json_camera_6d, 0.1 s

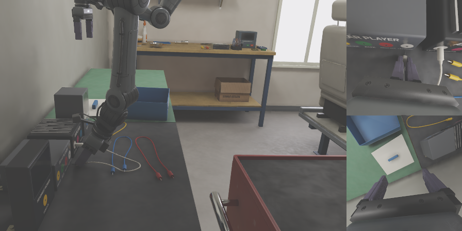R -400 -357 1363, -4 94 33, -20 32 -93, 94. L -306 151 1010, -58 76 30, 5 -33 94, 11. Base. Camera 511, 4 -94 -33
{"right": {"position": [-0.400, -0.357, 1.363], "rotation": [0.979, 0.106, -0.173, -0.198, 0.319, -0.927], "gripper": 0.094}, "left": {"position": [-0.306, 0.151, 1.010], "rotation": [-0.815, -0.559, -0.153, 0.049, -0.330, 0.943], "gripper": 0.011}, "base": [0.000, 0.000, 0.000]}

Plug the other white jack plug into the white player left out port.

{"right": {"position": [-0.400, -0.357, 1.363], "rotation": [0.979, 0.106, -0.173, -0.198, 0.319, -0.927], "gripper": 0.094}, "left": {"position": [-0.305, 0.151, 1.010], "rotation": [-0.815, -0.558, -0.154, 0.048, -0.329, 0.943], "gripper": 0.000}, "base": [0.000, 0.000, 0.000]}
